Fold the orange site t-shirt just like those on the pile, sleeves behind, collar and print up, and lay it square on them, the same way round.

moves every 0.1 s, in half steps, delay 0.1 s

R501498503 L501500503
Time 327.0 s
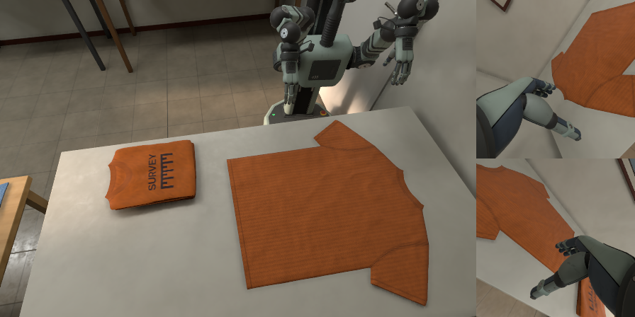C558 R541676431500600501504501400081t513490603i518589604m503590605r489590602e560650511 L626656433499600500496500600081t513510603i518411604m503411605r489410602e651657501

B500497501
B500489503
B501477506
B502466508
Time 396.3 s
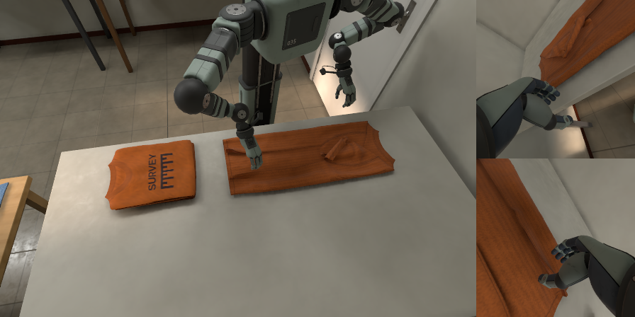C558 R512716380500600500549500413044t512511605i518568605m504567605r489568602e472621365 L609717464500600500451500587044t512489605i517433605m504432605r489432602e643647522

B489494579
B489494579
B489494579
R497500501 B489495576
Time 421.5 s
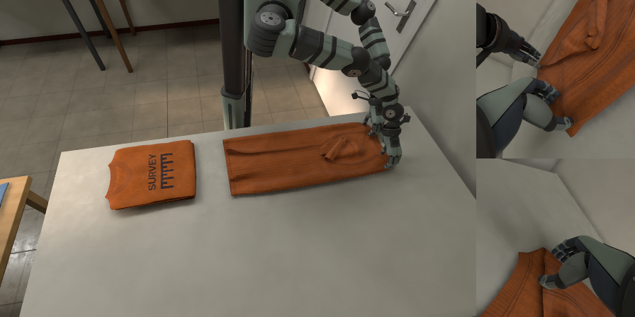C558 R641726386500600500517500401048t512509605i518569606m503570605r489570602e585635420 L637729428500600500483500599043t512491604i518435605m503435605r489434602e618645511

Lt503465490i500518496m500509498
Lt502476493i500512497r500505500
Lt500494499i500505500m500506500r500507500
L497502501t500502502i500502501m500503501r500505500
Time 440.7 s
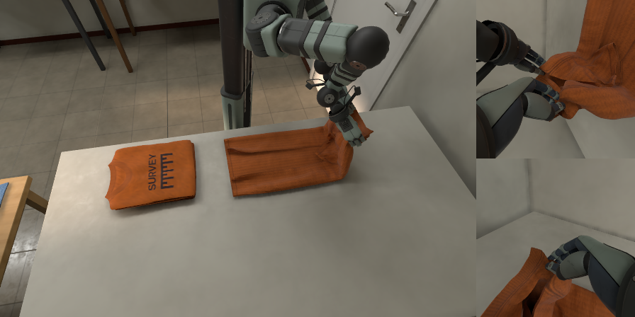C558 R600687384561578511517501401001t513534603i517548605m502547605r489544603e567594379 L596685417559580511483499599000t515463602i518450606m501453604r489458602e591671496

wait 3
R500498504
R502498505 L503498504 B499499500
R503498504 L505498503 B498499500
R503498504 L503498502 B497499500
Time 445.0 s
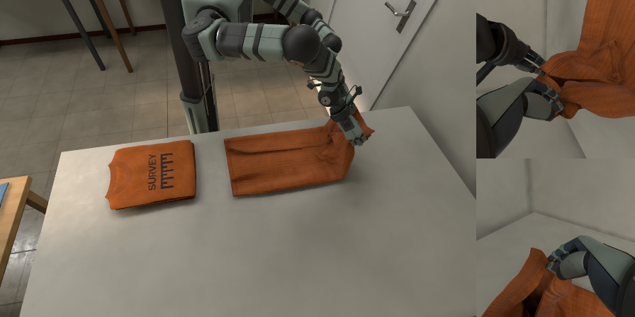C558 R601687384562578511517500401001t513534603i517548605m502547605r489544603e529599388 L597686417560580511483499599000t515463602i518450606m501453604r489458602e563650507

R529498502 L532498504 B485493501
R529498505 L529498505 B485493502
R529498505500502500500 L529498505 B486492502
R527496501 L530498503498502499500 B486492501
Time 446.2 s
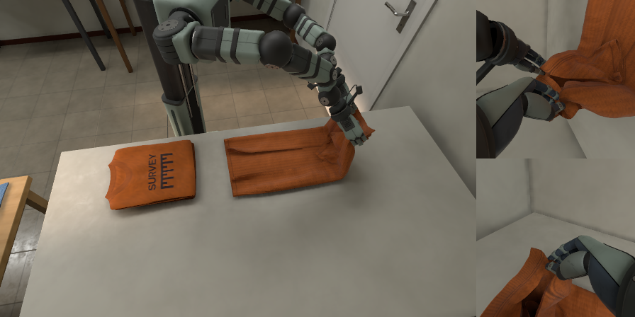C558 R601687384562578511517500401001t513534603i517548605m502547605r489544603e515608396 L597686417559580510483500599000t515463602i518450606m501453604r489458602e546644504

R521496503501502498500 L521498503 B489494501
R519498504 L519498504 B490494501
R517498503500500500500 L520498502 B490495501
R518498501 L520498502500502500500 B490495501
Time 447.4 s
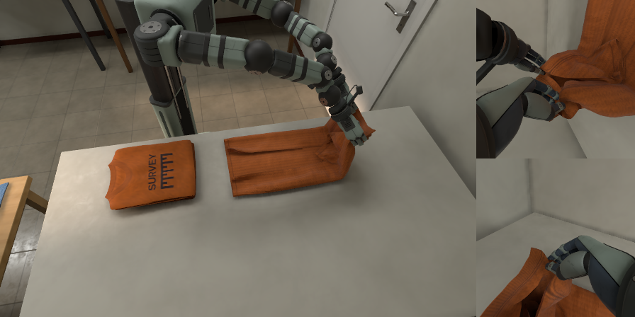C558 R602687384562578511517501401001t513534603i517548605m502547605r489544603e506620406 L597686416559580510483499599000t515463602i518450606m501453604r489458602e534639499

R503496502 L505498503e496504491 B496498500
R501496503 L505498503 B496498500
R499498502 L503498502 B497498500
R498496499 L502498501
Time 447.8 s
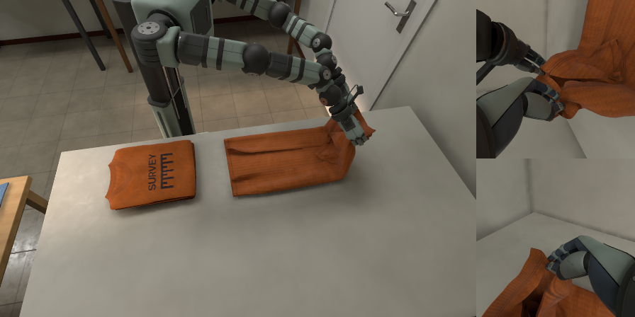C558 R602688384562578511516501401001t513534603i517548605m502547605r489544603e504625410 L597686417559580511483499599000t515463602i518450606m501453604r489458602e531639497

B499500500
R495498502 L499498502
hold
hold
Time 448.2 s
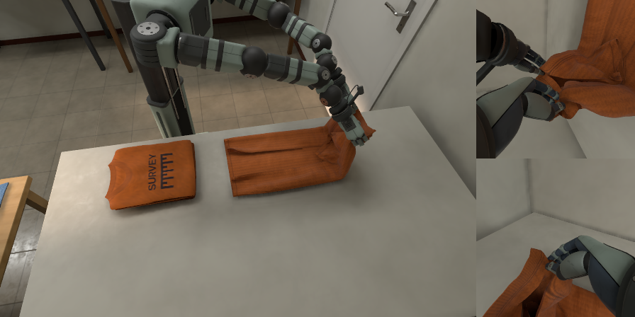C558 R602688384562578511516501401001t513534603i517548605m502547605r489544603e503628412 L597686416559580510483499599000t515463602i518450606m501453604r489458602e531639497

hold
hold
R481492494 L488490500499500497500
R471480495500500496500 L478482502500500496500e505494512
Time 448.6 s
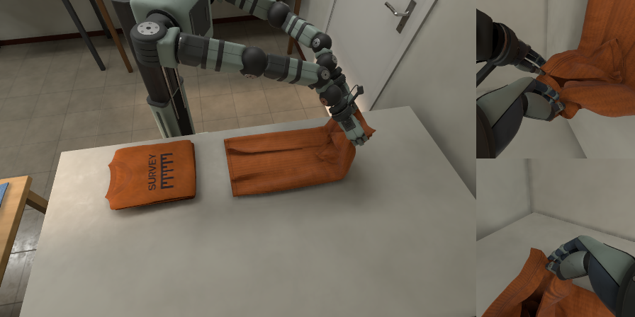C558 R601688384562578511516501401001t513534603i517548605m502547605r489544603e503624409 L597685417560579510483500599000t515463602i518450606m501453604r489458602e531639498

R469470499499498493500 L474482501500500496500e508490511
R468474500501498494500 L471478498501500494500
R469476499501500494500 L471476498501500494500
R467474498502500492500 L470472497502500492500
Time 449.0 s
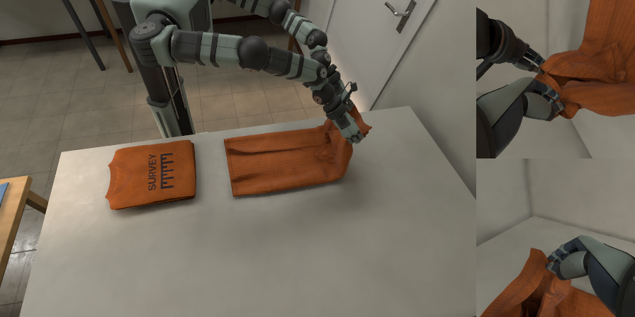C558 R595681383566574511517500401001t513534603i517548605m502547605r489544603e502610398 L591680416563577511483500599000t515463602i518450606m501453604r489458602e533638502

R465472497502500492500 L468470496500500491500t504468479
R462468495501500489500 L463468496500500491500
R459466495501500489500 L461466496503498490500
R458466497503500490500 L459464495503500490500
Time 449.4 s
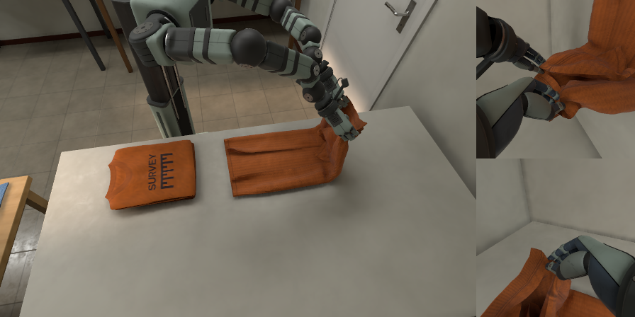C558 R588675382571569512517500401001t513534603i517548605m502547605r489544603e498600389 L584673415569572512483500599000t515462602i518449606m501453605r489458602e533636504

R457464494503500490500 L457464492501500489500e499502497
R456464493501500489500 L456464493501500489500e497504494
R455466495501500489500 L453466494503500490500e499500490
R452468496501500489500 L453466494501500489500e498500487
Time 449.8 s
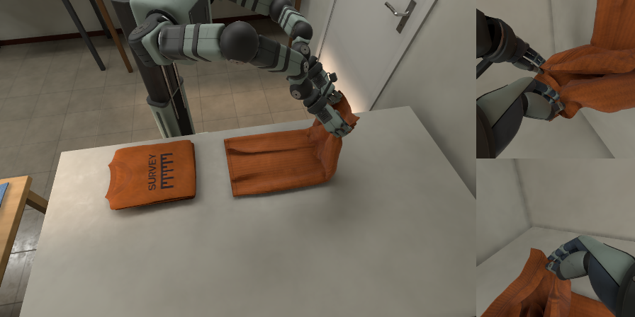C558 R579667380577563513517500401001t513534603i517548605m502547605r489544603e492592382 L575666414574566513483500599000t515462602i518449606m501453605r489458602e533637503

R452470496501500489500 L453470494501500489500e498502487
R453474494501500489500 L453474494502500492500e495508484
R453478494503500490500 L451478493502500492500
R450482495502500492500 L450482495502498492500
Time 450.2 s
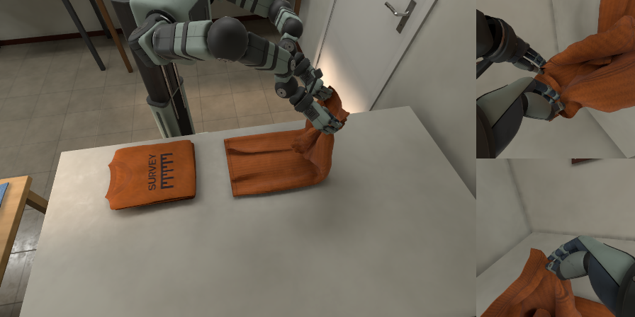C558 R569661379582556514517500401001t513534603i517548605m502547605r489544603e486586376 L565660412579560513483500599000t515462602i518449606m501453605r489458602e532638499

R450488495500500491500 L450486495502500492500
R453494494500500491500 L452494496502500492500
R455500495502500492500 L455500495502500492500
R454506497501500494500 L455508495501500494500
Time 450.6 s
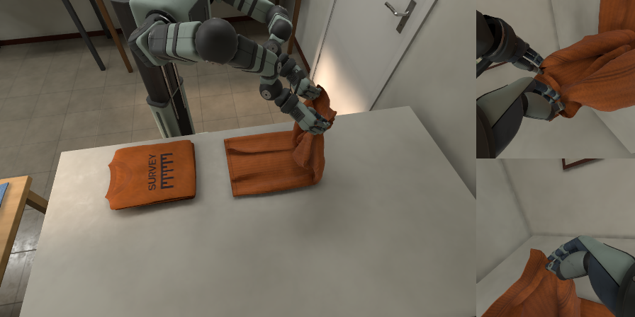C558 R558660377585550515517500401001t513534603i517548605m502547605r489544603e481585371 L555658410583555514483500599000t515462602i518449606m501453605r489458602e529642494

R455512498501500494500 L454512497501500494500e487520490
R458518497501500494500 L455518498501500494500e489516491
R458522497500500496500 L456520496500500496500e492508489
R460524498500500496500 L461522496500498496500
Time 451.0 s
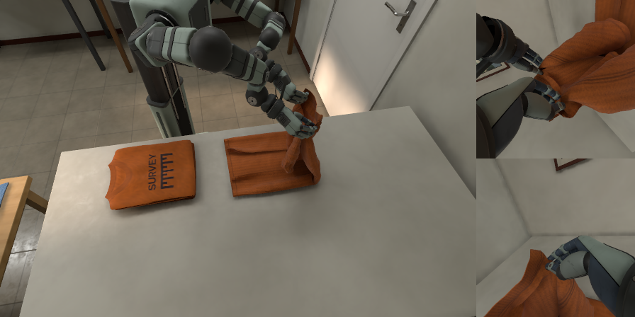C558 R549663376587547515517500401001t513534603i517548605m502547605r489544603e479587367 L545662409585551515483500599000t515462602i518449606m501453605r489458602e526646491

R460524498 L460526498500500496500
R463526497499500497500e494522483 L464526498
R466526499500500496500 L466524499501500498500
R470524500 L469524499
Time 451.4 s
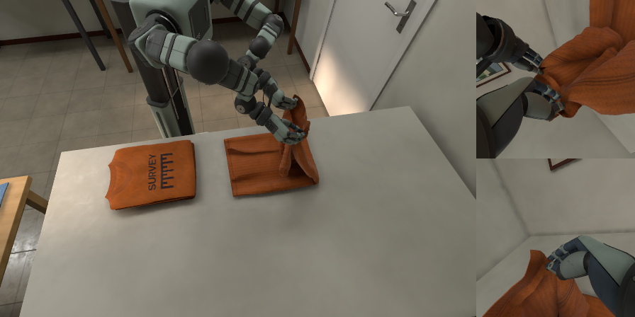C558 R541670374588544515517500401001t513534603i517548605m502547605r489544603e477592363 L537668408586549515483500599000t515462602i518449606m501453605r489458602e524647489

R474522501501500498500 L473522499499500497500
R477518503 L478518502499500497500
R480516503501500498500 L481516501
R487510502 L486510501
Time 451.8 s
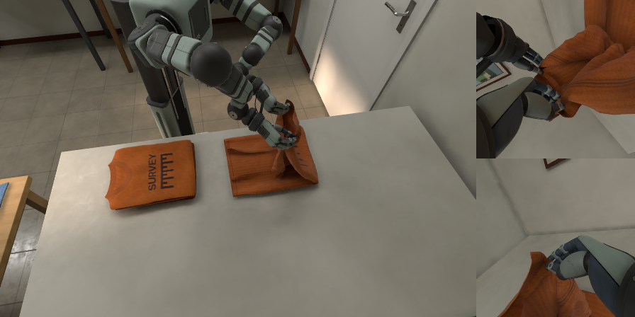C558 R536674374589543515517500401001t513534603i517548605m502547605r489544603e480593365 L533673407587548515483500599000t515462602i518449606m501453605r489458602e523647486

hold
hold
hold
hold
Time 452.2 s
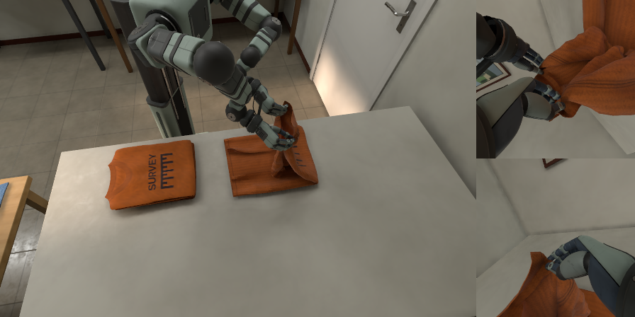C558 R536675373589543516517500401001t513534603i517548605m502547605r489544603e480593365 L532673407587548515483500599000t515462602i518449606m501453605r489458602e523647486

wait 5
L500498504
R502498505 L502498505 B499500499
R505498507 L504498505 B498499499
R507498508 L506498506501498498500 B497498498
R509496509500498500500 L509498509 B496498497
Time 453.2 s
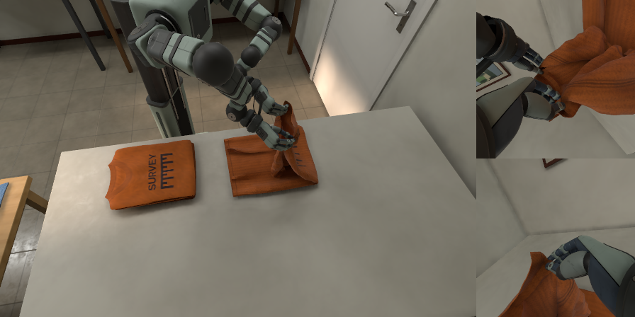C558 R536675374589543515517500401001t513534603i517548605m502547605r489544603e479594364 L532673407587548515483500599000t515462602i518449606m501453605r489458602e523647486

R513498510 L511498509500498500500 B495498496
R517498514498498499500 L515496513 B494497495
R521498516 L519498515498498499500 B494497494
R523498515500496500500 L520498513498496499500 B493497494
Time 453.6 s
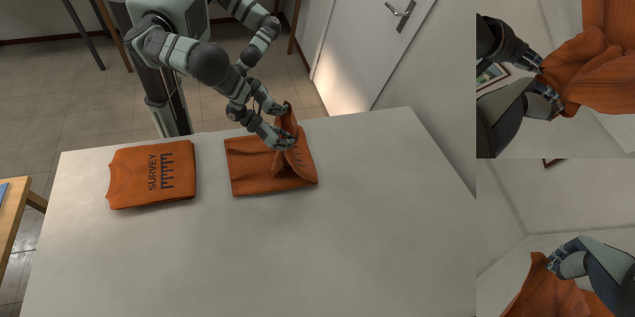C558 R536675374589543515517500401001t513534603i517548605m502547605r489544603e476595365 L532673407587547515483500599000t515462602i518449606m501453605r489458602e522645487

R526498515 L523498513 B492496493
R530496519500496500500 L527498517500496500500 B490495493
R530498519 L527498517 B490495492
R532496520500496500500 L529496518500496500500 B489495491
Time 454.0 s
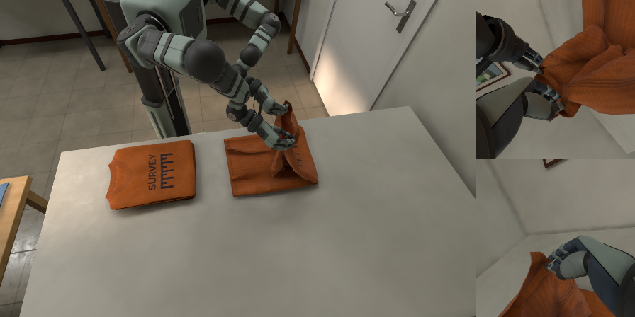C558 R536675374589543516517500402001t513534603i517548605m502547605r489544603e474594368 L532673407587547515483500598000t515462602i518449606m501453605r489458602e520643488

R535498520500496500500 L532498520500496500500 B488495490
R538496521500496500500 L534498521500496500500 B488495490
R539496524500496500500 L534498521500496500500 B488494490
R541498525498496499500 L536498522500496500500 B487494490
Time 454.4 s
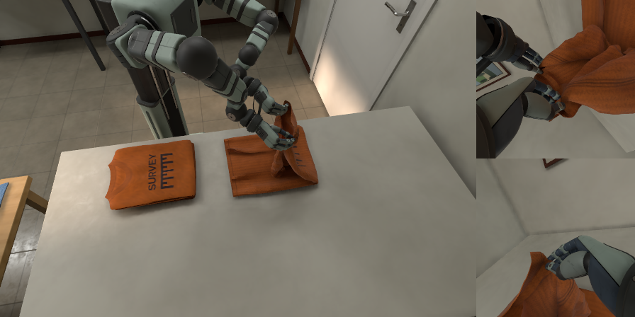C558 R536675374589543516517500401001t513534603i517548605m502547605r489544603e469593371 L532673407587547515483500599000t515462602i518449606m501453605r489458602e518640488

R542498523500496500500 L537498523500496500500 B486494489
R544498524500494500500 L539498524500494500500 B486493488
R545496525500494500500 L539498524500494500500 B485493488
R546498524500496500500e524506534 L540498522500496500500 B485493488
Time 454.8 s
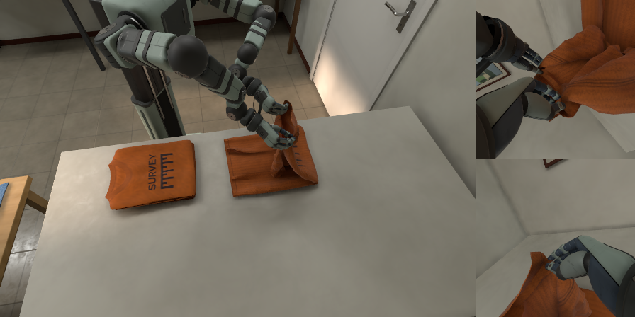C558 R536675374589543516517500402001t513534603i517548605m502547605r489544603e462595375 L532673408587547516482500598000t515462602i518449606m501453605r489458602e515636489

R545498525500496500500 L540496522498496499500 B485493488
R547498526500494500500 L541496525498494499500 B485493488
R548498525500494500500 L543498526500494500500 B485493488
R547498526500494500500 L542498523500494500500 B485493487
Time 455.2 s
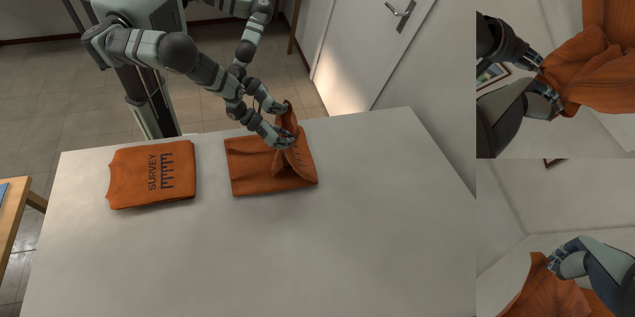C558 R536675375589543516517500402001t513534603i517548605m502547605r489544603e456596379 L532673408587547515482500598000t515462602i518449606m501453605r489458602e511630490

R545498525500494500500 L540498522 B485493488
R545498523500496500500 L540498522500496500500 B485493488
R544498524500496500500 L541496525500494500500e509484521 B485494488
R545496523500494500500 L539498524500494500500e507488520 B486494488
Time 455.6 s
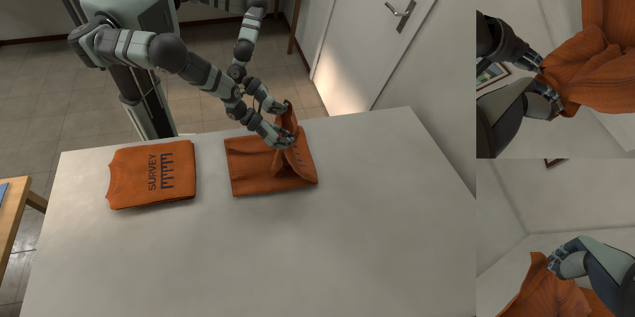C558 R536675375589543516517500401001t513534603i517548605m502547605r489544603e449600383 L532673408587547515483500598000t515462602i518449606m501453605r489458602e507625491

R544496524 L537498523500496500500e506484517 B486493489
R542498523498496499500 L538498521500496500500 B486493489
R539498520498496499500 L533498519500496500500 B487494489
R538498519500496500500 L533496519500496500500 B487494489
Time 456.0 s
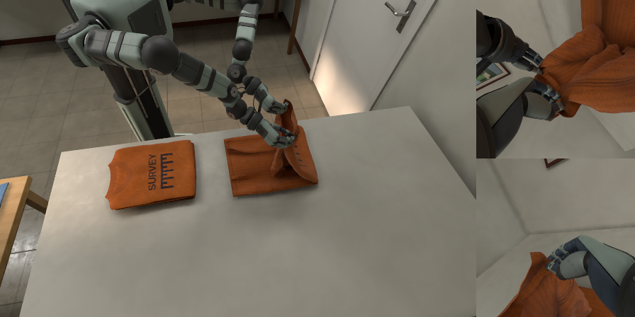C558 R536675375589543516517500402001t513534603i517548605m502547605r489544603e443604387 L532673409587547516482500598000t515462602i518449606m501453605r489458602e502622491

R537498521500496500500 L533498519500496500500 B488495490
R533498519500496500500 L530498519500496500500 B489495491
R531496518500496500500 L529498518498496499500 B489495491
R530498517500496500500 L526498515 B490495492
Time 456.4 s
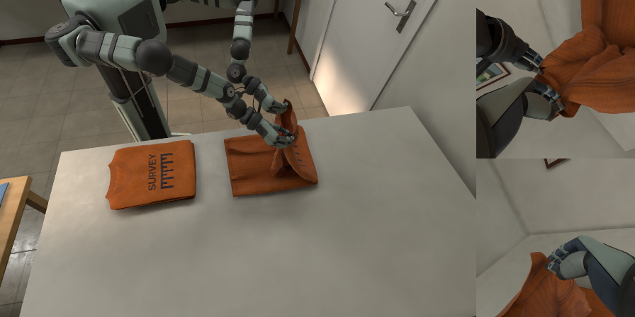C558 R536675376589543516517500402001t513534603i517548605m502547605r489544603e437609391 L532673409587548516482500598000t515462602i518449606m501453605r489458602e498619492

R527498513501496498500 L523498513500496500500 B491496493
R523498513 L521498512 B492496493
R521498512500498500500 L519498511500498500500 B492496494
R516498512 L515496511 B493497495
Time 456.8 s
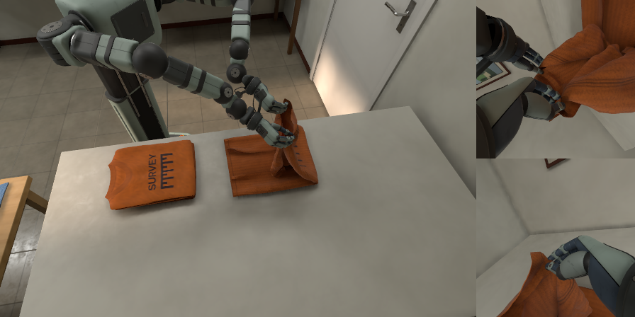C558 R536675376589543516517500402001t513534603i517548605m502547605r489544603e433613394 L532673409587548516482500598000t515462602i518449606m501453605r489458602e495618492

R514496508500498500500 L511498509500498500500 B494498495
R511496509 L511498509 B495498496
R508498507500498500500 L508498507500498500500e498506503 B497498497
R505498503 L505498503e501508503 B498499498
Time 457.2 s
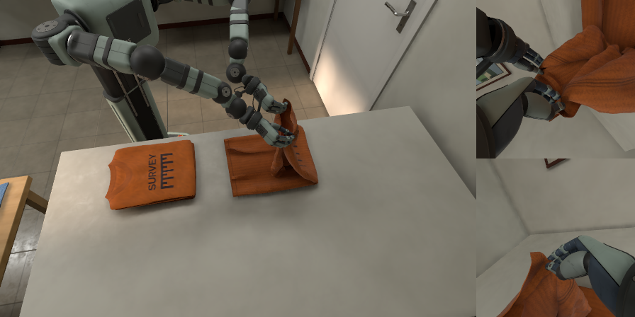C558 R536675376589543516518500402001t513534603i517548605m502547605r489544603e431616396 L532673409587548516482500598000t515462602i518449606m501453605r489458602e493617492

L502500501 B498499499
R497498501 L499498502
hold
hold
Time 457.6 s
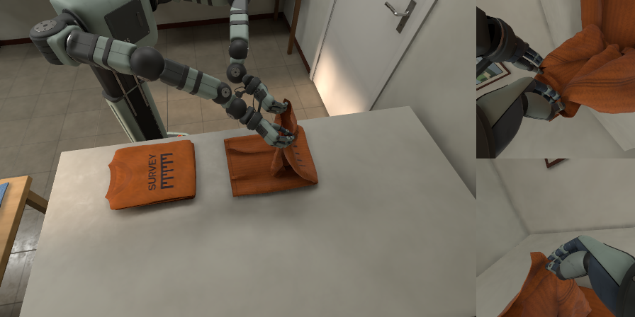C558 R536675376589543516518500402001t513534603i517548605m502547605r489544603e430617397 L532673409586548516482500598000t515462602i518449606m501453605r489458602e492618493

R497498501
hold
hold
hold
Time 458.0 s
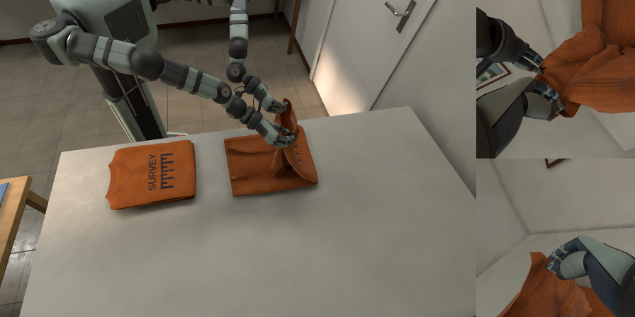C558 R536675376589543516518500402001t513534603i517548605m502547605r489544603e430617397 L532673409586548516482500598000t515462602i518449606m501453605r489458602e493618493

R489502499 L491502500
R483508497501502498500 L485510498501502498500
R480514498 L480516498
R479516497 L479516497
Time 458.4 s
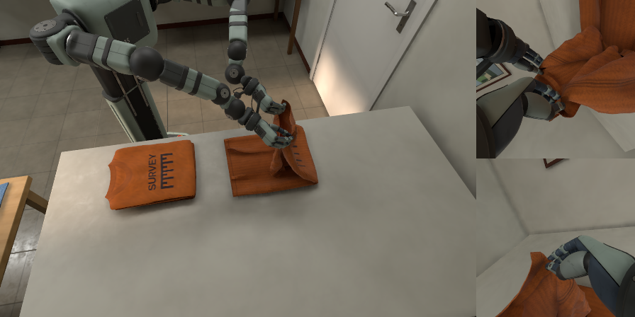C558 R534677376589542515517500401001t513534603i517548605m502547605r489544603e430617396 L530675409587547515483500599000t515462602i518449606m501453605r489458602e492618492

R475518495499500497500 L477518496499500497500
R473520494 L475520495
R472524496501500498500 L472524493
R471526495 L471526495501500498500
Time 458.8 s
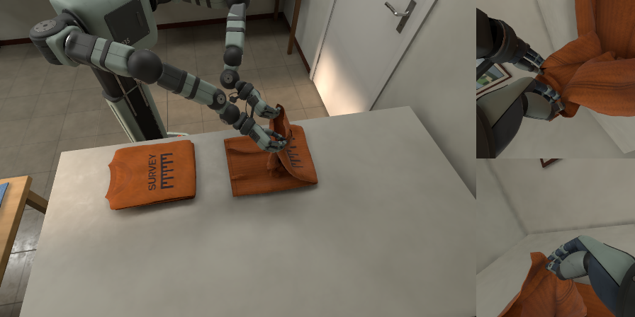C558 R529682375590541515517500401001t513534603i517548605m502547605r489544603e429617393 L525680408587546515483500599000t515462602i518449606m501453605r489458602e491620489

R469528494501500498500 L468526496
R471528495 L466528495
R469530494 L466530495
R467530493501500498500 L467530493501500498500
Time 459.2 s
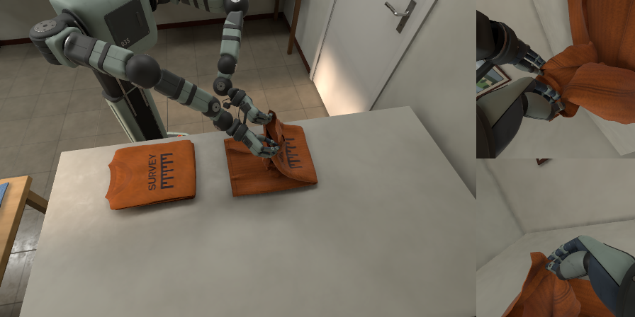C558 R523689374590541515517500401001t513534603i517548605m502547605r489544603e428619390 L518687407588545515483500599000t515462602i518449606m501453605r489458602e490624484

R466530495 L466532495
R466532495 L464532494
R464532494 L463530493499500497500
R464532494499500497500 L463532493
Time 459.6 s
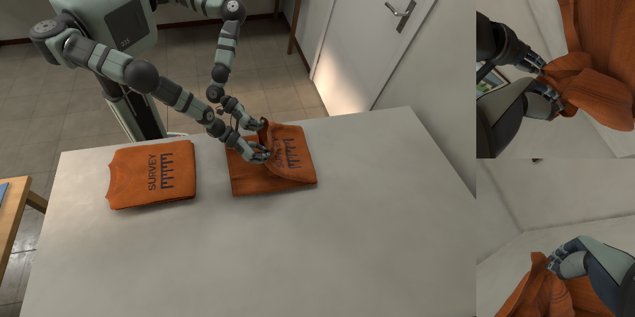C558 R516696372590540515517500401001t513534603i517548605m502547605r489544603e426622388 L511694405588544515483500599000t515462602i518449606m501453605r489458602e487628479

R466530495 L463530493
R467530493 L463530493
R464530494 L464528494
R464530494 L464530494
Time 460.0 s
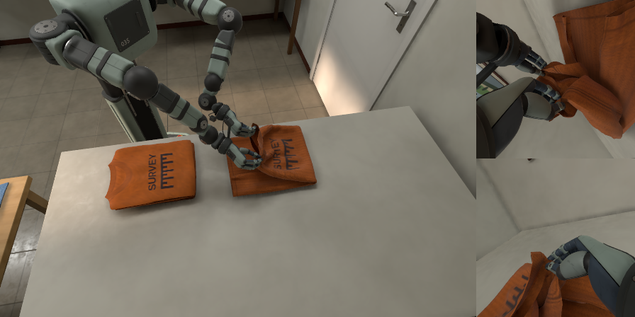C558 R509703371591539516517500401001t513534603i517548605m502547605r489544603e425625386 L503701403589544515483500599000t515462602i518449606m501453605r489458602e484633474

R467528493501500498500 L466528495501500498500
R468526496 L466528495
R470524497 L468524496
R470524497 L466522495
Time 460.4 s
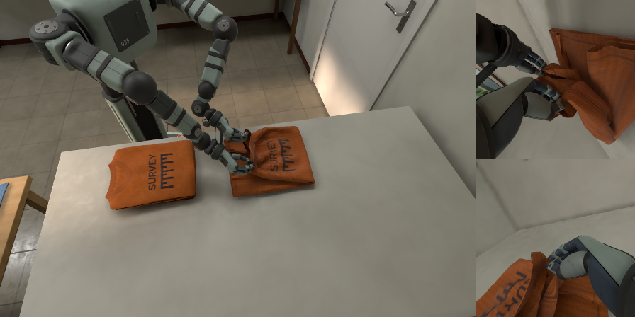C558 R502710369591538516517500401001t513534603i517548605m502547605r489544603e424629385 L496708402589543515483500599000t515462602i518449606m501453605r489458602e479638469

R472520496 L471520495
R473520494 L471520498
R473520494 L472520496
R476516498 L474518497
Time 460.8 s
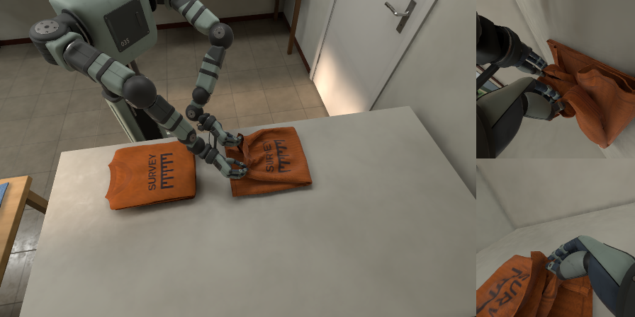C558 R496715368591538516517500401001t513534603i517548605m502547605r489544603e422632384 L490713401589543515483500599000t515462602i518449606m501453605r489458602e475642466

R478512499 L477514496
R480512498 L480512498499500497500
R483510497501500498500 L482510499
R487508499 L487508499
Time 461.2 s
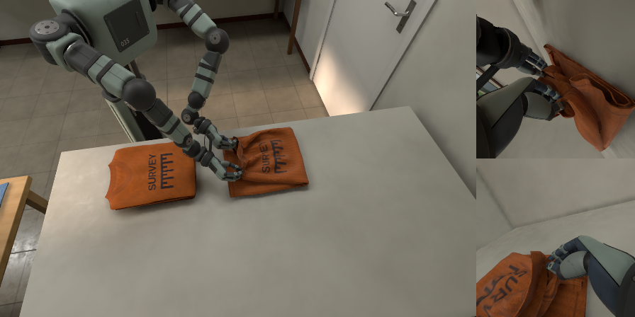C558 R492718367591538516517500401001t513534603i517548605m502547605r489544603e422634384 L486716400589542515483500599000t515462602i518449606m501453605r489458602e472645464

R493504501 L491504500
hold
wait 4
R497496501
hold
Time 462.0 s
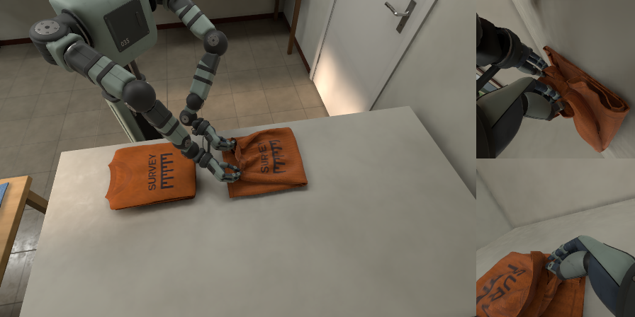C558 R492718367591537516517500401001t513534603i517548605m502547605r489544603e422634384 L485717399589542515483500599000t515462602i518449606m501453605r489458602e471646463

R498498499
hold
R497498501
hold
